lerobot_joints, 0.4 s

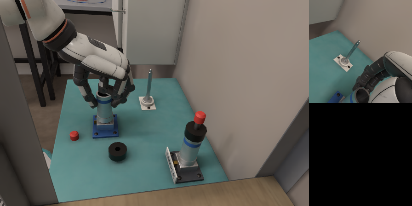R joints 27 2 108 23 58 -83, 581 -126 101, 0 4 -100, 93 37 1, 30, tips 21 39 176, 34 91 178, 9 89 177, -14 61 79, -31 59 72. Torso joints 385. Camera 663 -579 450, 8 79 -61, 99 -2 11
{"j1.pos": 26.7, "j2.pos": 2.4, "j3.pos": 108.2, "j4.pos": 22.6, "j5.pos": 58.5, "j6.pos": -83.3, "grip.pos": 22, "thumb_x.pos": 20.7, "thumb_y.pos": 39.3, "thumb_z.pos": 176.1, "index_x.pos": 33.8, "index_y.pos": 91.4, "index_z.pos": 178.0, "middle_x.pos": 8.5, "middle_y.pos": 89.2, "middle_z.pos": 177.3, "ring_x.pos": -14.2, "ring_y.pos": 60.8, "ring_z.pos": 79.4, "little_x.pos": -31.0, "little_y.pos": 59.3, "little_z.pos": 72.3, "t1.pos": 385.2}

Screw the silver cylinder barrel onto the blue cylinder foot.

{"j1.pos": 21.6, "j2.pos": -4.5, "j3.pos": 115.9, "j4.pos": 13.4, "j5.pos": 40.5, "j6.pos": -45.4, "grip.pos": 11, "thumb_x.pos": 23.8, "thumb_y.pos": 67.1, "thumb_z.pos": 167.7, "index_x.pos": 31.2, "index_y.pos": 75.5, "index_z.pos": 173.2, "middle_x.pos": 8.2, "middle_y.pos": 76.3, "middle_z.pos": 172.2, "ring_x.pos": -14.6, "ring_y.pos": 60.6, "ring_z.pos": 79.5, "little_x.pos": -30.3, "little_y.pos": 59.0, "little_z.pos": 72.8, "t1.pos": 385.1}
